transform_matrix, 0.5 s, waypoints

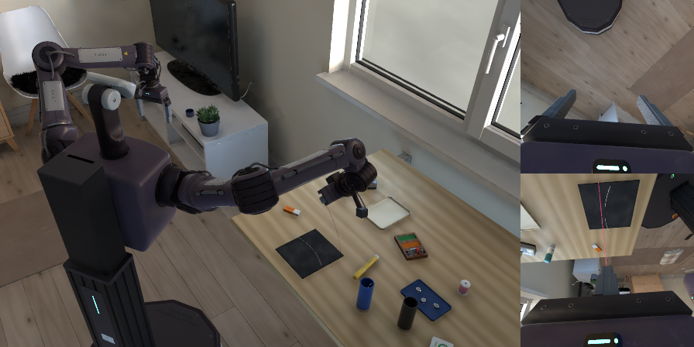R 284 -543 1010, 31 51 -81, -85 52 0, 0. L 481 174 1015, 0 0 -100, 0 100 0, 110. Base. Camera -782 -814 1976, 71 32 -62, 40 -92 -1
right matrix: -0.423 -0.852 0.308 0.284 -0.685 0.523 0.507 -0.543 -0.593 0.003 -0.805 1.010; gripper: 0.000
left matrix: -1.000 -0.001 -0.002 0.481 -0.001 1.000 0.001 0.174 0.002 0.001 -1.000 1.015; gripper: 0.110
base: 0.000 0.000 0.000

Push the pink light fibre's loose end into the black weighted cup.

right matrix: -0.581 -0.489 0.651 0.262 -0.325 0.872 0.365 -0.722 -0.746 0.001 -0.666 1.058
left matrix: -1.000 -0.001 -0.001 0.481 -0.001 1.000 0.000 0.175 0.001 0.000 -1.000 1.015
